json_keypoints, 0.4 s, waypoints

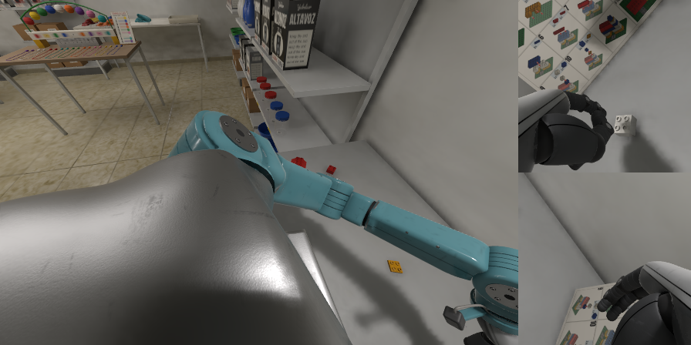R 469 -301 237, 0 0 -100, 96 29 0, 51, tips 15 14 124, 21 80 125, 4 79 125. L 484 -42 88, -2 6 -100, -38 92 6, 0, tips 32 -78 94, 29 -110 121, 5 -40 64. Base. Head 78 49. Camera 91 76 584, 14 65 -75, 98 -21 0
{"right": {"points": [469.3, -300.4, 357.0, 435.6, -310.8, 237.0, 503.2, -290.4, 237.0], "thumb": [14.7, 13.8, 124.5], "index": [20.9, 79.7, 125.3], "middle": [4.2, 79.1, 125.3]}, "left": {"points": [486.4, -48.9, 207.5, 480.1, -32.3, 88.4, 487.7, -50.8, 87.1], "thumb": [32.5, -78.3, 94.4], "index": [28.9, -109.6, 121.2], "middle": [5.3, -39.9, 63.6]}, "base": [0.0, 0.0, 0.000], "head": [1.360, 0.849]}

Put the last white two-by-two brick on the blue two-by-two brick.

{"right": {"points": [469.3, -300.3, 357.0, 435.3, -310.7, 237.0, 503.4, -290.1, 237.1], "thumb": [14.6, 13.0, 124.0], "index": [20.9, 80.2, 125.4], "middle": [4.2, 79.3, 125.3]}, "left": {"points": [486.0, -54.6, 205.9, 480.5, -38.6, 86.7, 487.9, -57.1, 85.5], "thumb": [32.4, -78.2, 94.9], "index": [28.8, -110.2, 121.3], "middle": [5.3, -40.3, 64.0]}, "base": [0.0, 0.1, 0.000]}
